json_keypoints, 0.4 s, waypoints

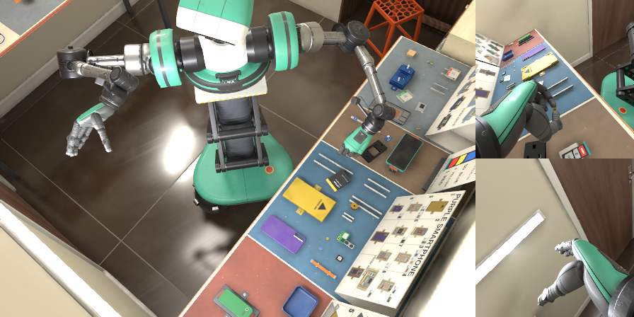R 438 -415 469, 92 -8 -38, -14 -98 -12, 96, tips 15 -12 123, 21 106 124, 4 106 125, -13 107 122, -28 104 102. L 323 395 35, -18 -16 -97, -66 75 0, 1, tips 18 -34 107, 18 -57 108, 7 -44 67, -10 -41 60, -22 -40 54. Base. Camera 1074 10 1461, -48 -1 -88, 12 99 -8
{"right": {"points": [327.3, -404.8, 514.5, 445.8, -357.9, 475.4, 429.7, -472.0, 461.9], "thumb": [15.0, -12.0, 123.1], "index": [21.1, 105.7, 124.2], "middle": [4.0, 106.3, 125.3], "ring": [-12.5, 106.7, 121.6], "little": [-28.1, 104.4, 102.2]}, "left": {"points": [344.7, 414.7, 151.2, 316.1, 403.2, 34.8, 330.3, 387.1, 34.8], "thumb": [17.9, -33.6, 106.6], "index": [18.4, -56.6, 108.2], "middle": [6.8, -43.6, 67.3], "ring": [-10.2, -41.5, 59.9], "little": [-21.7, -40.1, 54.4]}, "base": [0.0, 0.0, 0.000]}

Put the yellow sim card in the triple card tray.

{"right": {"points": [326.5, -405.8, 513.3, 445.0, -358.8, 474.4, 429.1, -472.9, 460.8]}, "left": {"points": [304.4, 458.8, 161.5, 276.8, 447.8, 44.8, 289.9, 432.7, 44.8], "thumb": [16.9, -35.6, 104.5], "index": [18.8, -54.0, 106.9], "middle": [6.8, -43.7, 66.9], "ring": [-10.3, -41.5, 59.4], "little": [-21.3, -40.6, 54.0]}}
